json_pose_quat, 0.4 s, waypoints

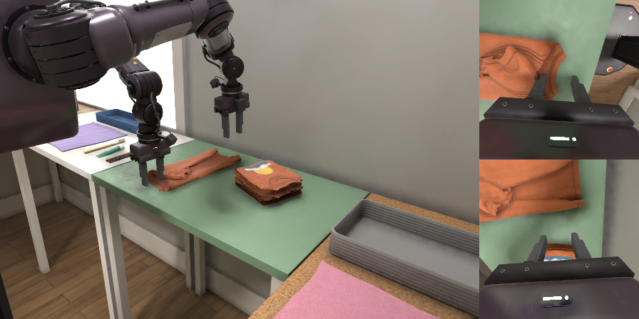R 636 -87 142, 7 0 -100, 99 -10 7, 46. L 388 20 26, 0 0 -100, -100 0 0, 46. Base. Camera -192 -777 482, 72 58 -38, 63 -78 2
{"right": {"position": [0.636, -0.087, 0.142], "rotation": [0.022, 0.741, 0.671, 0.027], "gripper": 0.046}, "left": {"position": [0.388, 0.020, 0.026], "rotation": [0.000, 0.706, -0.708, -0.002], "gripper": 0.046}, "base": [0.000, 0.000, 0.000]}

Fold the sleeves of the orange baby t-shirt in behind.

{"left": {"position": [0.389, 0.021, 0.012], "rotation": [0.000, 0.707, -0.707, -0.001]}}
